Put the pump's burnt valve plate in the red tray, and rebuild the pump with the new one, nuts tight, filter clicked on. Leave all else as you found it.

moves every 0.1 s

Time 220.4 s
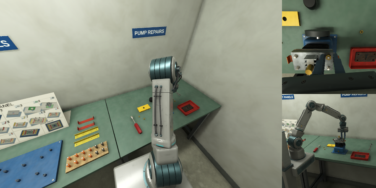C540 R559637405500600500580500560021e522539336 E480541

R500500500500438501500
R500500500500437501500
R499500500499437500500
R500500500499437500500
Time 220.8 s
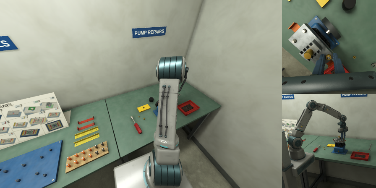C540 R559637405500600500505500600021e528537334 E480541

R500500500500437500500
R500500500500437501500
R500500500499437501500
R500500500499437501500
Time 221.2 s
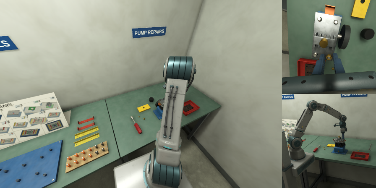C540 R559637405500600500426500568021e534537332 E480541

R500500500500438500500
R500500499500438500500
R500500500500437500500
R500500500499437501500
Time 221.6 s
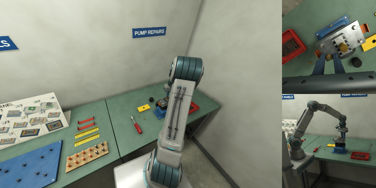C540 R559637405501600500401501487021e540536330 E480541

R500500500500437501500
R500500500500437501500
R500500500500437500500
R500500500500437500500e518503495
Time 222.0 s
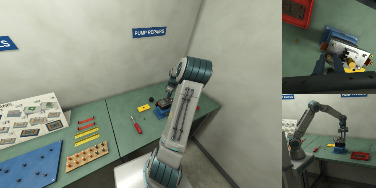C540 R559637405500600500446500416021e546537329 E480541

R499500500500437500500
R500500500500438500500
R500500500500438500500
R500500500500438500500
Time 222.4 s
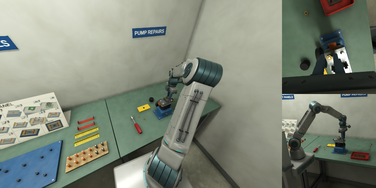C540 R559637405500600500530500405021e553538327 E480541

R500500500500439501500
R500500500500452501500
R500500500500475500500
R499499500500492500500
